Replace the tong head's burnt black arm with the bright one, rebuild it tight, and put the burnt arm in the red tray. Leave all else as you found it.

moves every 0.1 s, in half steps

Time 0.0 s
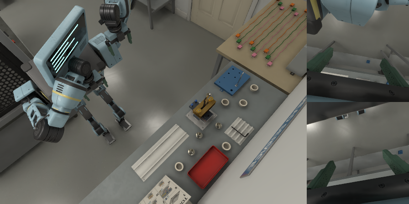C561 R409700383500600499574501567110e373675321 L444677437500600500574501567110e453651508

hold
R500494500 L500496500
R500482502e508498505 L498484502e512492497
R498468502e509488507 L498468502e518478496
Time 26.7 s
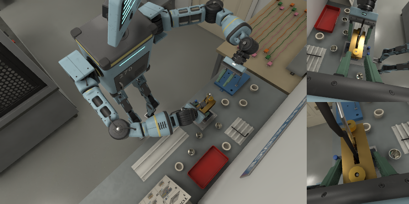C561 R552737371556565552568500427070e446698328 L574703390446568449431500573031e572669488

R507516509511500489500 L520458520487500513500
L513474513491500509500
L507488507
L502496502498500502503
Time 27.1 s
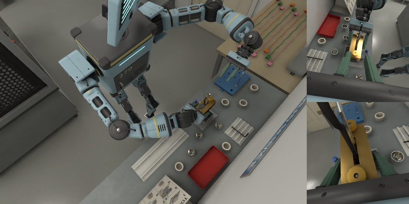C561 R553738371557561554569500427070e445702330 L576698393443561446431500573031e571669491

L500500500
R500500500500500500460 L500502500500500500496
R502500500500500500460
R502500500500500500460
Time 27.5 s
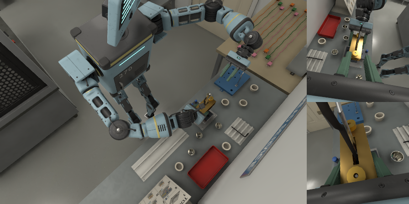C561 R553738371557561554569500427058e445702330 L576698393443561445431500572030e571669491

R500500500500500500490
R500500500500500500490
R500500500500500500490
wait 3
R500496500
R500492500
R500488500
R500486500
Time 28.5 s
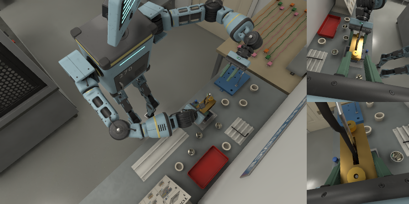C561 R553737371557562554569500427058e445701329 L576699393443561445431500573030e571669491

R500490500
hold
hold
hold
R500494502
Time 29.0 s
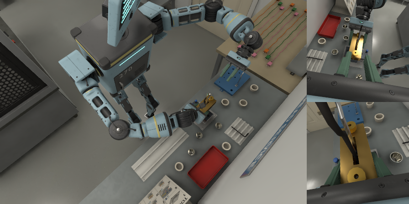C561 R553736371557562554569500427058e445701329 L576698393443561445431500572030e571669491

R500490502
R500488500
R500486500
R500486500
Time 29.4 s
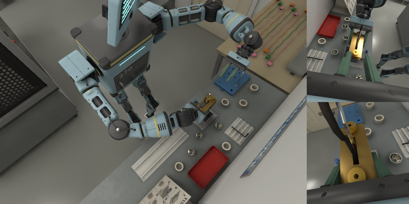C561 R553734371557562554569500427058e445700329 L576698393443561445431500572030e571669491

R500486500
R500488500
R500488500
R500488502
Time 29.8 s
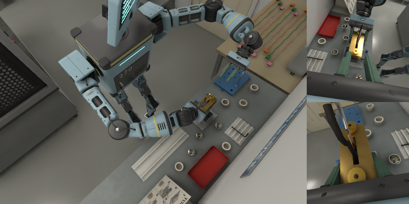C561 R553732371557562554569500427058e445698329 L576698393443561445431500572030e571669491

R498488502
R500488500
R500488500
R500488500
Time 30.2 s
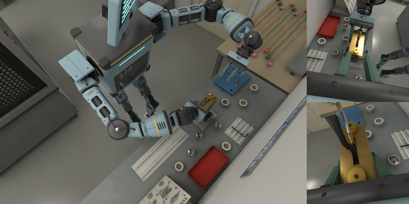C561 R553729372557562554569500427058e445697328 L576699393443561445431500572030e571669491

R500486500
R500486500
R500488500
R500488500
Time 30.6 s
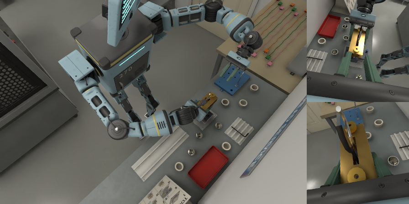C561 R553727371557562554569500427058e445696328 L576698393443561445431500572030e571669491

R500488500
R500488500
hold
hold
hold
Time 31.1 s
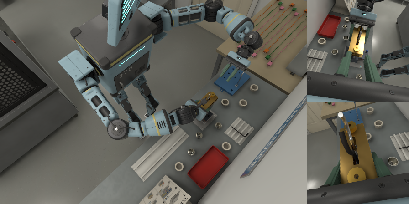C561 R553726371557562554569500427058e446695328 L576699393443561445431500572030e571669491

R498478500
R498456500
R500440500
R498436500
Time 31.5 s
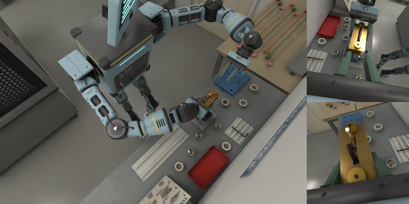C561 R553718371557562554569500427058e446691327 L576698393443561445431500573030e571669491

R498432500
R500432498
R500432498
R498432498e503458494 L496500498
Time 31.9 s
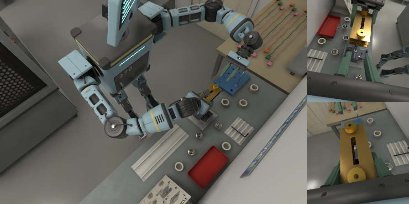C561 R553704371557562554569500427058e447684326 L576699393443561445431500572030e571669491

R489436489 L483502484
R476444478 L467504469502500500503
R459464462 L448506451
R446486449 L437510442500500500495e503494468
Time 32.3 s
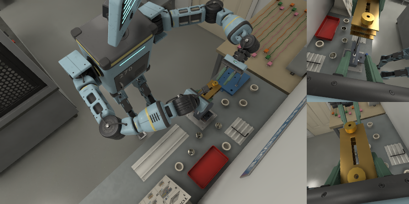C561 R548693367557562554569500427058e442677322 L570699386443561446431500573033e572670487

R439498442 L435512440
R439498444 L439510442
R441498446 L452508457
R443498447 L469504471
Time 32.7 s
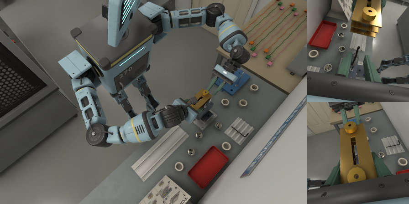C561 R535693354557562554569500427058e429680315 L557702374442561446431500573028e572669480

R443498447 L485502487
R441498446
R441498444
R443498445
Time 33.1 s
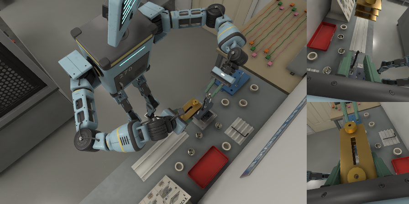C561 R524693344557562554569500427058e416681311 L555702372443561446431500573028e572669478

R444498449
R448498453 L500500500
R463498464
R478498480e478494498
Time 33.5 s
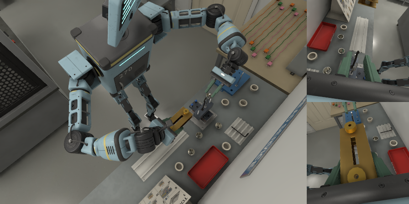C561 R511693332557561554569500427058e406683310 L555702372443561446431500573028e572669478

R491496491
hold
hold
hold
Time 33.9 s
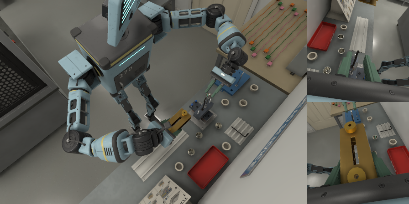C561 R510693331557562554569500427058e405682310 L555702372443561446431500573028e572669478

hold
L491508493
L481518484
L478524478
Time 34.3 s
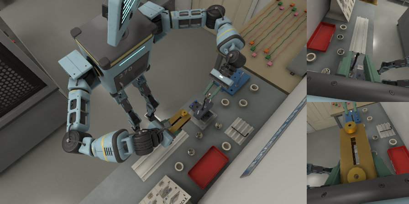C561 R510693331557562554569500427058e405682310 L552705370442561446431500573028e572670477

L478522478
L480520482
L483518486
L491510493
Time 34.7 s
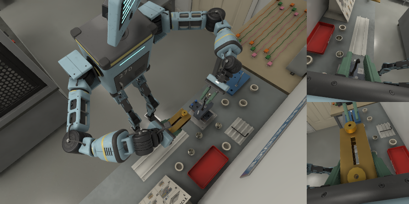C561 R510693331557562554569500427058e405682310 L548709366442561446431500573028e572672473

hold
hold
L500498500500500500472
hold
hold
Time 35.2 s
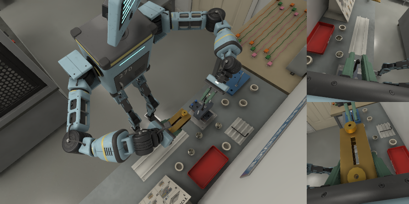C561 R510693331557562554569500427058e405682310 L548709366442561446431500573009e572672473

hold
hold
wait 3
L500494500
L500488500
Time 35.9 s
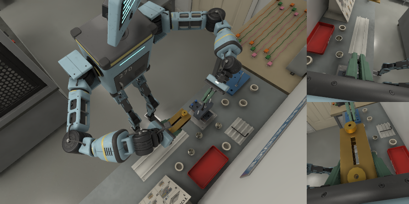C561 R510693331557562554569500427058e405682310 L548708366442561446431500573005e572672473

L500486500
L500486502
L500488502
L500486502
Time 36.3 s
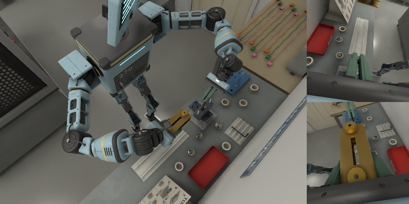C561 R510693331557562554569500427058e405682310 L548706366443561446431500573005e572670473

L498484502e500486502
L493480507
L482464518
L475446530
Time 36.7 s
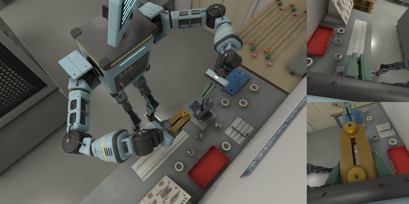C561 R510693331557562554569500427058e405682309 L546699369443561446431500572005e572667475

L472436538
L474438542502502498500
L488458539507502493500
L505482535515500485500
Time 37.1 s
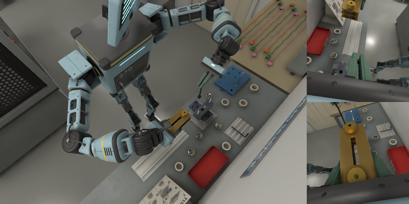C561 R510693331557562554569500427058e405682310 L542688377445565448431500573005e571662482

L517498534522500478500e494464503
L523504532524500474500e492460499
L529510533527500472500e491460491
L533514533527500470500
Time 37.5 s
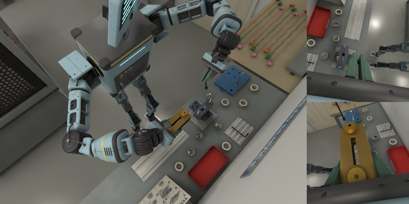C561 R510693331557562554569500427058e405682309 L548689384460583462431500573005e570654483

L537518534527500472500
L539524536527500472500
L541526536527500472500
L543532538527500470500
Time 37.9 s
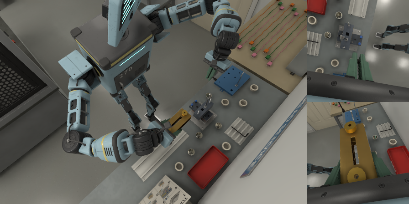C561 R510693331557562554569500427058e405682310 L557695392479596480431500572005e568649481

L544540542527500472500
L548548547527500472500
L554560549527500472500e500500500
L558570551525500472500e502506502
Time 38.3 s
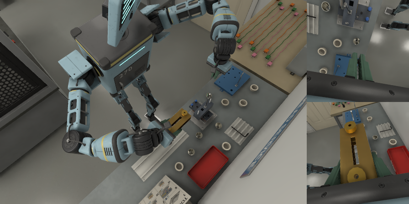C561 R510693331557562554569500427058e405682310 L568707403499600500431500572005e568649480

L557576553525500472500e504512502
L557580555524500474500e506520499
L557580553524500474500e506522497
L557582553524500476500e507524493
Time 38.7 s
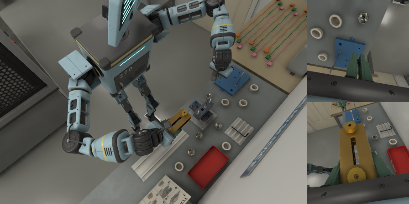C561 R510693331557562554569500427058e405682309 L581724415519596519431500573005e569653480

L558580551522500476500
L556582551522500474500e509544489
L554578547522500474500e509550485
L548578543522500476500e508556483
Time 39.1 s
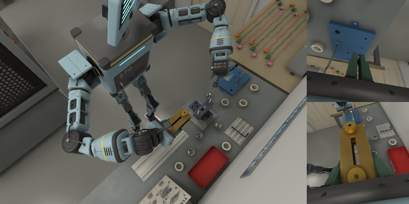C561 R510693331557562554569500427058e405681310 L593742426536587535431500573005e571661478

L531578531516500483500e507558487
L515570513e503540486
L504562504
L502544500
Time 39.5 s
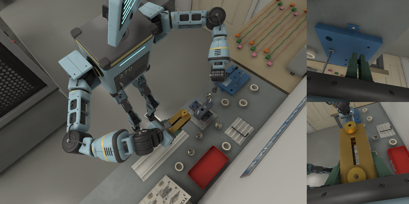C561 R510693331557562554569500427058e405682310 L596757429540583538431500573005e572671474

L500534500
L498524500e500520498
L498512500
L500504502500500500514
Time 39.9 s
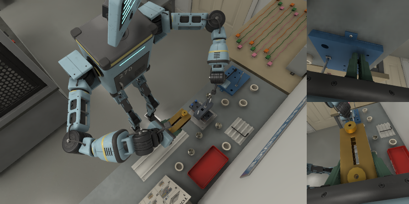C561 R510693331557562554569500427058e405682310 L596761429540583538431500573005e572674473

L500500500500500500511
hold
hold
hold
hold
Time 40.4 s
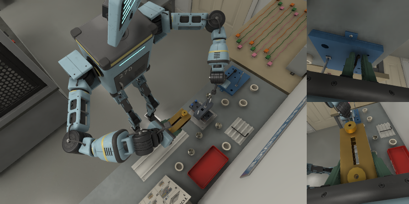C561 R510693331557562554569500427058e405682310 L596761429540583538431500573016e572674473

L494480495
L493460493500500500504
L495444491498500502500
L501436492493500507500
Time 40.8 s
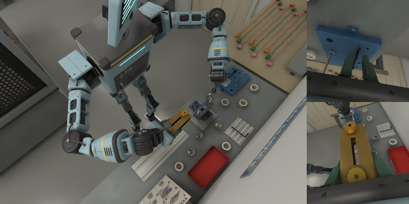C561 R510693331557562554569500427058e405682310 L595754427540584538431500573020e572671475

L517424492489500513500
L529416493484500517505
L533412493480500518500
L533412493480500520505
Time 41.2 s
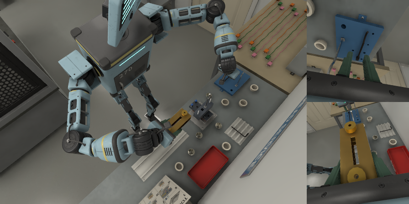C561 R510693331557562554569500427058e405682310 L600736425530591528431500573025e572665484

L535416493480500524500
L537424491478500524500
L541442492478500524500
L541462492478500522500e501492494
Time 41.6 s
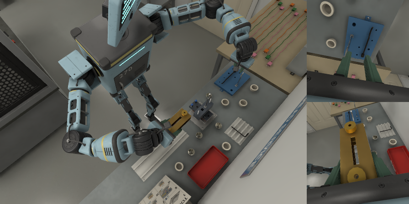C561 R510693331557562554569500427058e405682310 L608720423512599512431500573030e571661488

L539486492480500520500
L531502493482500516500
L516508495489500509500
hold
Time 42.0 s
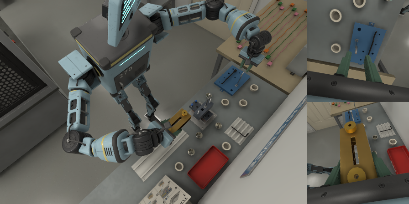C561 R510693331557562554569500427058e405682310 L615719422500600500431500573030e571662486

hold
L500500502
hold
L502504500500500500495
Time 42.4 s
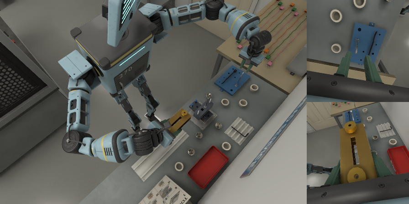C561 R510693331557562554569500427058e405682310 L615719422500600499431500573030e571662486

L504522500
L506542501
L506558501
L504566500
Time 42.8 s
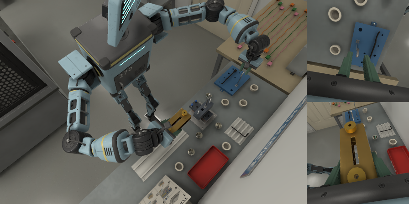C561 R510693331557562554569500427058e405682310 L616727422500600499431500573025e572666485

L502570500
L500566500500500500503
L500554500
L500538502500500500496
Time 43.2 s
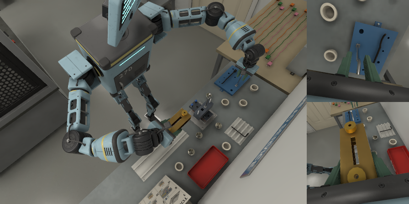C561 R510693331557562554569500427058e405682310 L616741422500600500431500573028e572671484

L500520502
hold
hold
L498498500500500500476
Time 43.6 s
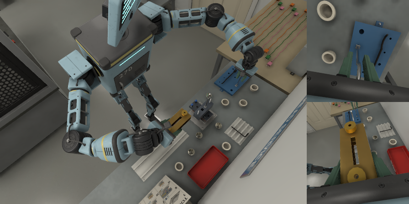C561 R510693331557562554569500427058e405682310 L616744422500600500432500573024e572672484

hold
hold
hold
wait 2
L500492500
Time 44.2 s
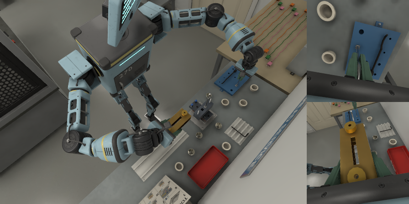C561 R510693331557562554569500427058e405682310 L616744422500600500432500573005e572672484

L500486500
L500484500
L500484500
L500484500
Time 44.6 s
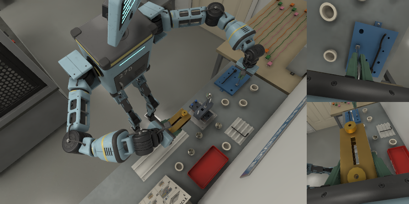C561 R510693331557562554569500427058e405682310 L616740422500600500432500573005e572671484

L500480500e500486500
L500466502e500480500
L498448500
L491428491
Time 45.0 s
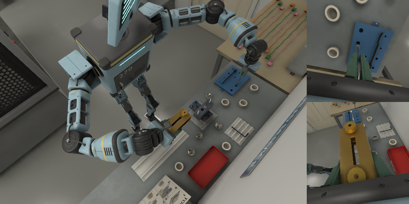C561 R510693331557562554569500427058e405682310 L616731422500600500431500573005e572667485

L480418480
L462424456
L446444437
L438458426
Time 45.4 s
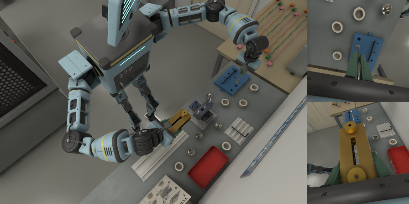C561 R510693331557562554569500427058e405682310 L607717411500600500431500573005e571661481

L435466426e496476451
L433468424e493472447
L435466424
L433466424
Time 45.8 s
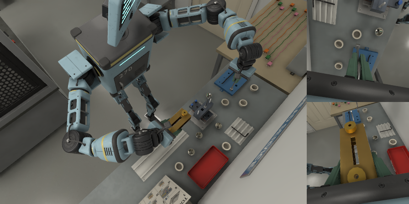C561 R510693331557562554569500427058e405682310 L593709394500600500431500573005e570656470

L433470424
L433472424
L433476426
L434490432
